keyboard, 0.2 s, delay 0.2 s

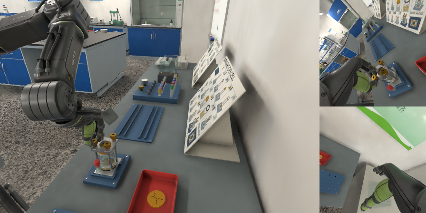R -297 44 41, 0 100 0, 90 0 -44, 96, tips 15 -12 123, 21 106 124, 4 106 125, -13 107 122, -28 104 102. L -181 333 407, -10 99 10, -14 9 -99, 11, tips 15 -33 124, 24 -59 125, 6 -59 125, -10 -40 64, -21 -39 58. Base. Camera 467, 1 48 88, 100 -1 0

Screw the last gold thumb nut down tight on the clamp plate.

L> a1 w1 e25 x11 ring 0 0 -1 little 0 0 -2
